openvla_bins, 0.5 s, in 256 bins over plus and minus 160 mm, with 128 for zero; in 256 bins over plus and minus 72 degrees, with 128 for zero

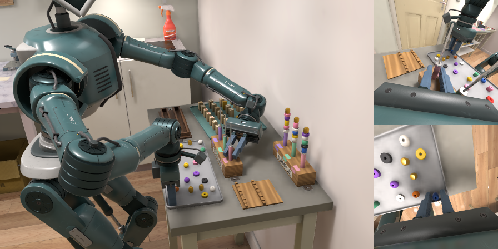R -40 199 1040, 6 88 47, 9 46 -88, 23. L 132 85 1132, -45 71 -55, -86 -19 46, 18. Base. Camera 1478, -6 -88 -47

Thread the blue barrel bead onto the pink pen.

128 123 126 128 128 128 19 128 128 128 128 128 128 1 128 128 128
